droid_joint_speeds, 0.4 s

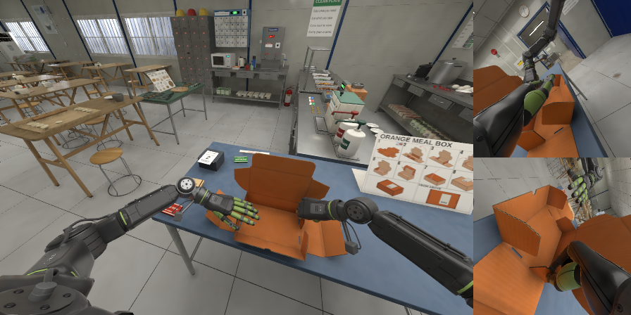R joints 56 45 -72 94 84 -44 -62, 517 -124 55, 40 2 -91, -4 100 1, 0, tips 12 38 124, 17 50 125, 7 45 63, -10 43 56, -22 42 51. L joints 29 49 -42 96 114 -61 -77, 407 129 71, 3 -45 -89, 1 89 -45, 28, tips 61 -100 76, 26 -138 104, 4 -149 107, -17 -142 101, -39 -121 88. Torso joints 442. Base. Camera 102 26 625, 76 23 -61, 29 -96 0

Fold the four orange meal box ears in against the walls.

[0.00, 0.00, 0.00, 0.00, 0.00, 0.00, 0.00, 1.00, 0.000, 0.000, 0.000, 0.000, 0.000, 0.000, 0.000, 0.000, 0.000, 0.000, 0.000, 0.000, 0.000, 0.000, 0.000, -0.10, -0.07, 0.01, -0.11, -0.01, 0.02, -0.19, 0.70, -0.009, -0.005, 0.001, 0.002, -0.007, -0.007, 0.000, -0.005, -0.005, 0.000, -0.004, -0.003, 0.000, 0.000, 0.000, 0.000, 0.000, 0.000, 0.000]
